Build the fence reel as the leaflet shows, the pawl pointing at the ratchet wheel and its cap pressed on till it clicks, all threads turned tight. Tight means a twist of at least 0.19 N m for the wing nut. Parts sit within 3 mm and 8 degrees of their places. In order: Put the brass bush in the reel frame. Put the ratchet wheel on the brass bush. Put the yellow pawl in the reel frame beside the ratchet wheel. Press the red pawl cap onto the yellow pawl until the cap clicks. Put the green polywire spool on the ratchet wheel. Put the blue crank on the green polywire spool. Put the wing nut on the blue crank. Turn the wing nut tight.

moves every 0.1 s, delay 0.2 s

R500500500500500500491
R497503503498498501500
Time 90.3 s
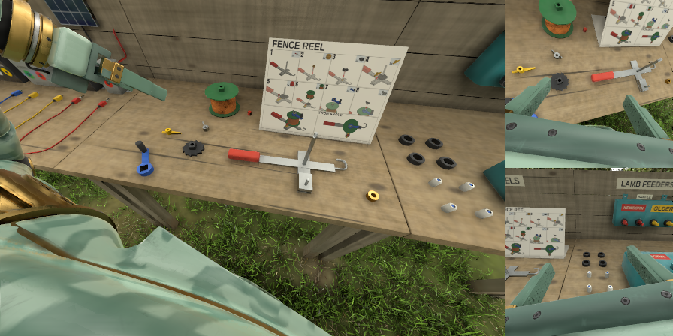C553 R624548256519509598596476484110e585596164 L444546332546575547582485444110e379563295

R493508507495496503473
R486517515492494505500
R479527526490493506478
R474533532489493506500
R472534533490493505500
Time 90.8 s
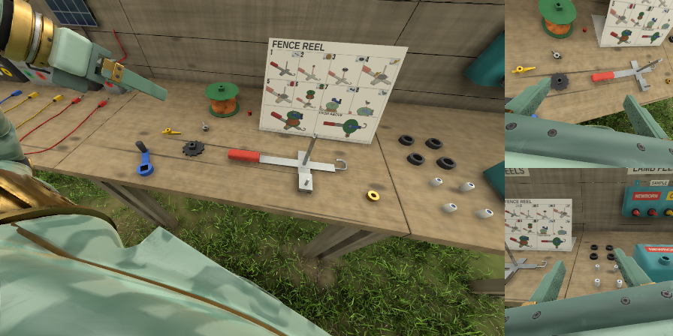C553 R620554262511518598598480492059e588594163 L444546332546575547582485445110e379563295

R473534532491493504500
R473535533491493504500e514499518
R473535533491494503500e514501522
R475535532491494503500e513502525
R475536532490493503500e512503528
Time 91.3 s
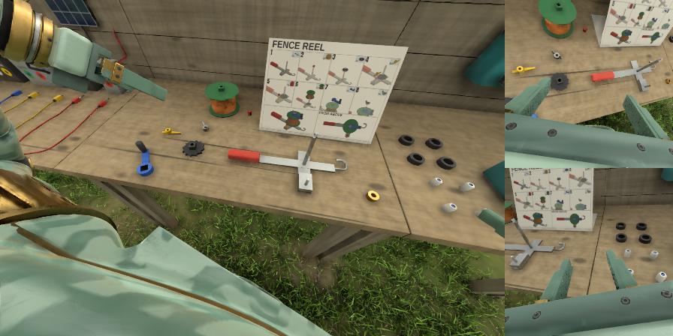C553 R605573280496536593599489508052e595592168 L444546332546575547582485445110e379563295

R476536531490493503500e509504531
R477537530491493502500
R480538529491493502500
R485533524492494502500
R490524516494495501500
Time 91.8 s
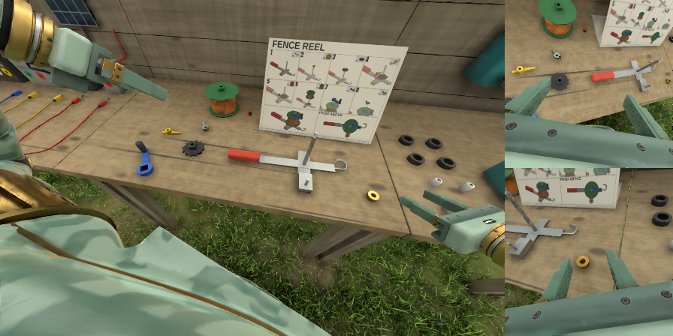C553 R592591296484550585598496521052e600594184 L444546332546575547582485445110e379563295

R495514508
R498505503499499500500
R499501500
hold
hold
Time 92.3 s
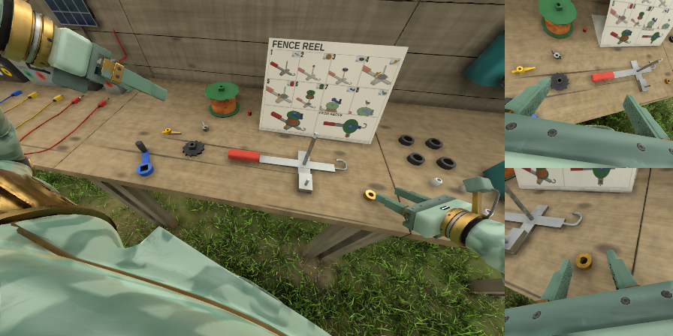C553 R587602304477557579596500529052e601596192 L444546332546575547582485445110e379563295

hold
R493493499
R484487499
R476484501
R473485503
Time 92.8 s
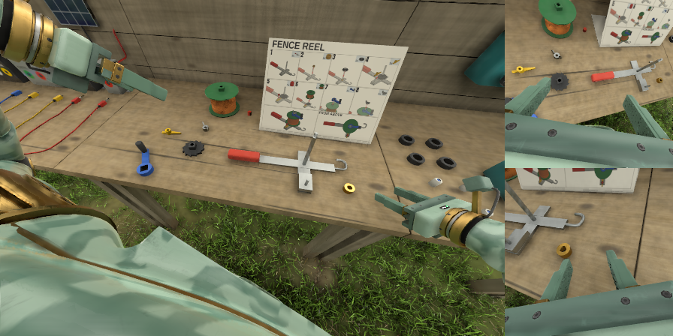C553 R585601304477557579596500529052e601596193 L444546332546575547582485445110e379563295

R476497507
R482509510e487511512
R489514510500500501500
R494513508
R498508504 L500499499
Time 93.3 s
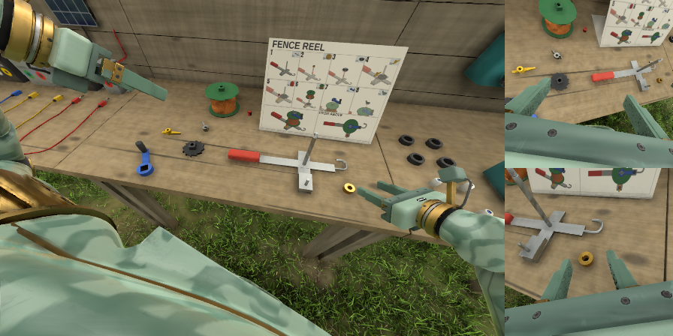C553 R573599307476557579596500529052e598598199 L444546332546575547582485445110e379563295

R500503501
hold
hold
R496505505
R492511510
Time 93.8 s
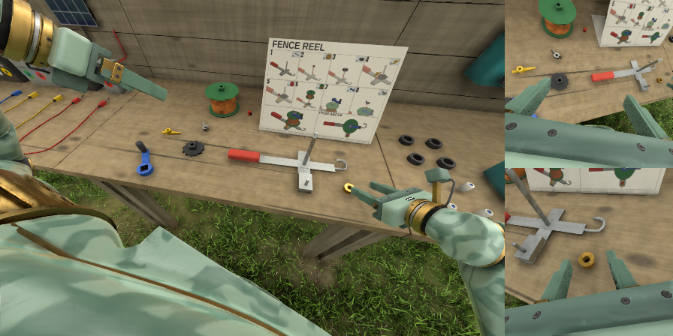C553 R572602309476557579596500529052e595600200 L444546332546575547582485445110e379563295

R492514511
R494515510
R495514507
R497511504
R499506502
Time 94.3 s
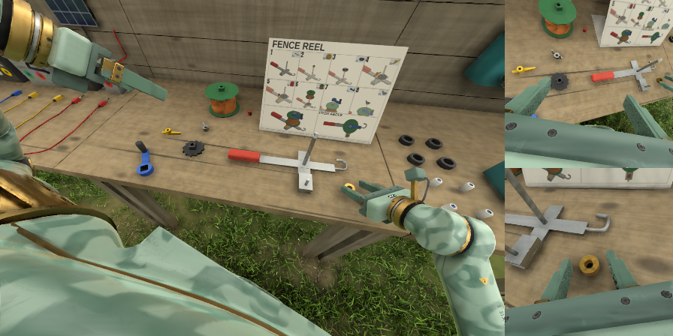C553 R569609314476557579596500529052e592603203 L444546332546575547582485445110e379563295

hold
hold
R500500499500500500460
R500500499500500500460
R500500500500500500460
